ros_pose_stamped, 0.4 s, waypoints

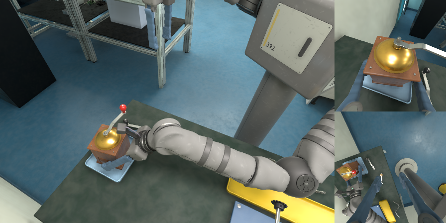R 466 -202 324, 0 -1 -100, -89 -45 0, 56. L 724 -51 53, 56 -52 -64, -68 -73 0, 124. Camera 711 322 644, -29 -57 -77, -89 46 -1
right_pose: {position: {x: 0.4664, y: -0.2023, z: 0.3237}, orientation: {x: 0.852, y: -0.523, z: 0.002, w: 0.003}}
right_gripper: {position: 0.0561}
left_pose: {position: {x: 0.7237, y: -0.0508, z: 0.0534}, orientation: {x: 0.842, y: -0.333, z: 0.395, w: 0.155}}
left_gripper: {position: 0.1240}

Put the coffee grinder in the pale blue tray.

right_pose: {position: {x: 0.4664, y: -0.2022, z: 0.3236}, orientation: {x: 0.852, y: -0.523, z: 0.002, w: 0.003}}
left_pose: {position: {x: 0.7070, y: -0.0355, z: 0.0559}, orientation: {x: 0.842, y: -0.333, z: 0.395, w: 0.155}}
